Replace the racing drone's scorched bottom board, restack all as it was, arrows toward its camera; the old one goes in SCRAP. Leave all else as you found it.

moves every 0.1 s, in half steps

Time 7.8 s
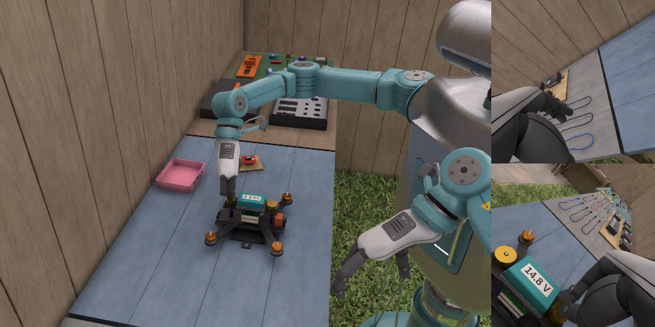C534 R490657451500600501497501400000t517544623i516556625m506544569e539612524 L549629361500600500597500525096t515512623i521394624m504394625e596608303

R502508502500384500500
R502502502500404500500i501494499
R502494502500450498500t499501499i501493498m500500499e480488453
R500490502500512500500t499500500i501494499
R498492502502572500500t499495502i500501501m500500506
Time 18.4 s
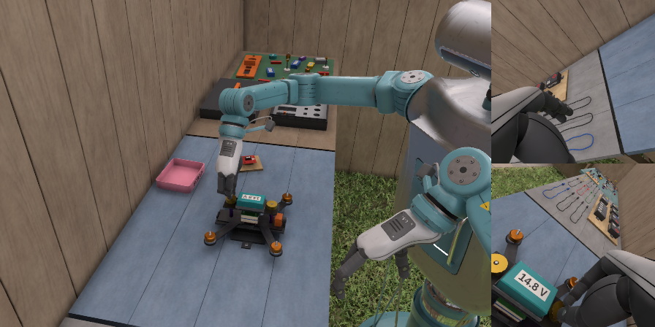C534 R490656452501600503462503408000t515538625i516556625m506544574e542619527 L549629361500600500597500525096t515512623i521394624m504394625e596608303

R500502500498600500500
R500500500498604500500e498490500
R498500502500608502500
R498498502500614502500
R498500500500620502500
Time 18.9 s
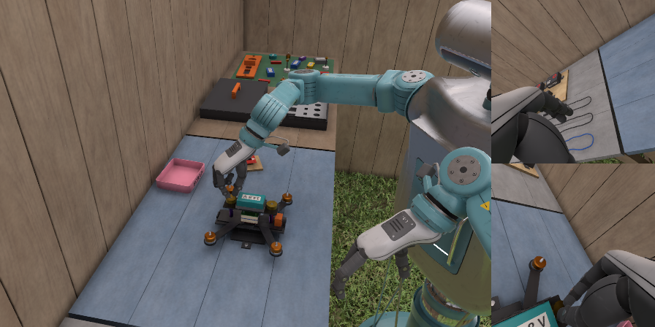C534 R490656452502600501402502478000t515538625i516556625m506544574e541617525 L549629361500600500597500525096t515512623i521394624m504394625e596608303

R498500502500622502500e456510413
R500502502502604500500
R500510500502560500500e481520447
R500516500502502500500e501516494
R500514500500438498500e521500549
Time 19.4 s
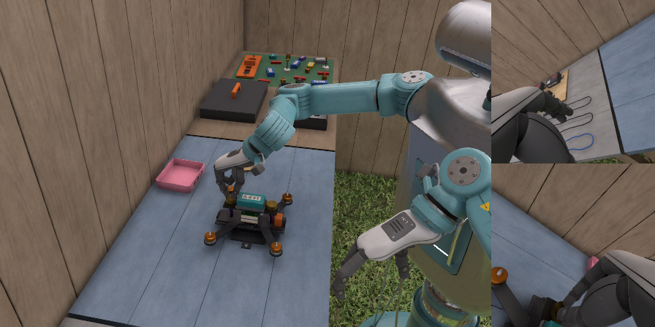C534 R490657452501600500409501542000t516538625i516556625m506544574e534621511 L549629361500600500597500525096t515512623i521394624m504394625e596608303

R500514500501396496500e537490582
R502514500501380496500t499500499
R504514501500380498500
R504514501500384498500
R504514501500390498500
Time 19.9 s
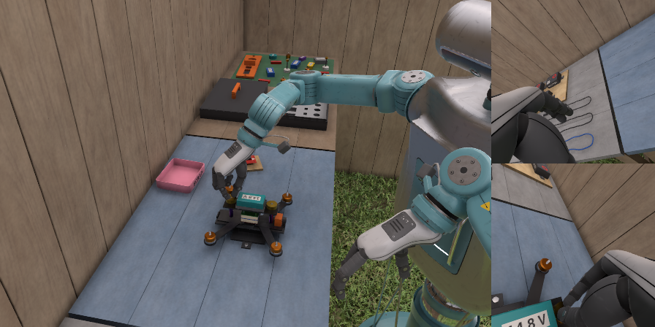C534 R490657452501600501415502447000t515538624i516556625m506544574e543618528 L549629361500600500597500525096t515512623i521394624m504394625e596608303

R502512502500394498500
R502512502500396498500
R502512502501394496500t500500501
R502512500501392496500
R504512501500386498500
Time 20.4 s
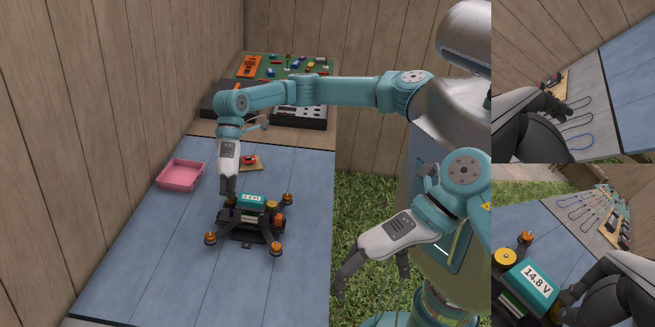C534 R490657452500600502494502400000t515538624i516556625m506544574e540619522 L549629361500600500597500525096t515512623i521394624m504394625e596608303

R502512502500382498500
R502508500498400498500e460484411
R500500500498446498500i500499500
R500494500500504500500t499498500
R498494500500566502500t498498500
